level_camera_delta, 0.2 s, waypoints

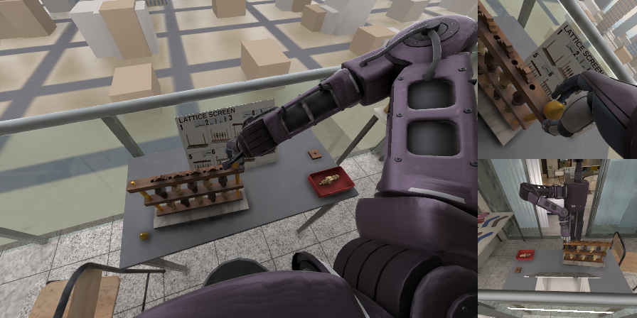R -8 442 301, 5 100 -8, -49 9 87, 36, tips 13 15 104, 20 63 105, 5 64 105, -8 34 54, -19 34 48. Base. Head -15 54. Camera 722, 0 81 58, 100 0 0

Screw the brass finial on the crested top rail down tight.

R502500500500445501501t500500500i500500500m500500499r500500502l501500501 B500500500
